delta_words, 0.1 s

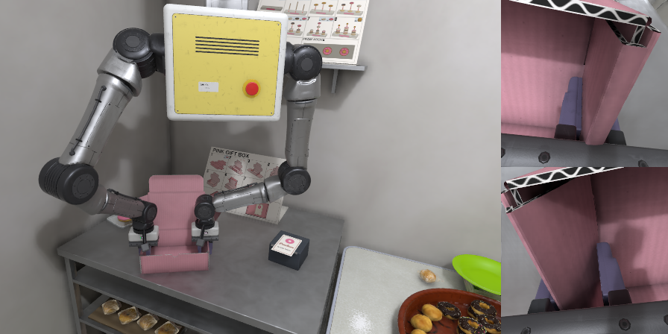R -131 688 990, 0 100 0, -99 0 -17, 27. L -340 697 956, 0 100 0, -99 0 -16, 9. Base. Camera 722, 2 34 94, 100 -5 0

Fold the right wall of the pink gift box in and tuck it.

R right 3 down 4 tipaway 0 close 10 L right 2 down 4 near 1 tipaway 0 close 2
